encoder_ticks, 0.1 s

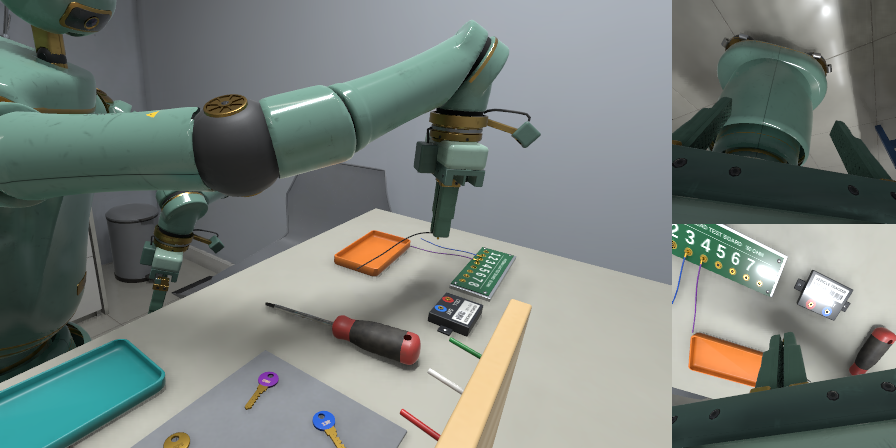R joints 116 31 -69 48 132 -141 86, 706 -330 903, 1 1 -100, -27 -96 -1, 3. L joints 86 7 -96 118 113 -107 145, 295 -26 654, -29 0 -96, 0 -100 0, 110. Torso joints 110. Camera 404 -759 1086, 31 88 -35, 95 -30 6
3373,2399,1268,2598,3546,442,3029,3,3029,2130,957,3386,3337,833,3698,110,110

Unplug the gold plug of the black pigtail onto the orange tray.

3375,2373,1275,2608,3565,421,2976,0,3029,2130,957,3386,3337,833,3698,110,110
